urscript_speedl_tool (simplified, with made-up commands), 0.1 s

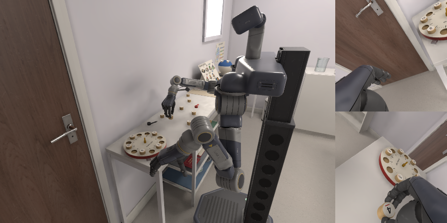R 0 540 1106, 0 100 0, -49 0 -87, 23, tips 15 27 124, 24 66 125, 5 64 125, -10 43 56, -22 42 51. L -11 500 530, 0 100 0, 97 0 -23, 96, tips 15 12 123, 21 -106 124, 4 -106 125, -13 -107 122, -28 -104 102. Base. Camera 1430, -2 42 91, 100 4 0

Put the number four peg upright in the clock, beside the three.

right: speedl(in_tool([0.007, 0.164, 0.003, -0.01, -0.02, -0.73]), a=5)
right: rq_move(234)
right: set_thumb([0.000, 0.000, 0.000])
right: set_index([0.000, 0.000, 0.000])
right: set_middle([0.000, 0.000, 0.000])
right: set_ring([0.000, 0.000, 0.000])
right: set_little([0.000, 0.000, 0.000])
left: speedl(in_tool([0.000, 0.000, 0.000, 0.00, 0.00, 0.00]), a=5)
left: rq_move(0)
left: set_thumb([0.000, 0.000, 0.000])
left: set_index([0.000, 0.000, 0.000])
left: set_middle([0.000, 0.000, 0.000])
left: set_ring([0.000, 0.000, 0.000])
left: set_little([0.000, 0.000, 0.000])
set_base([0.000, 0.000, 0.00])
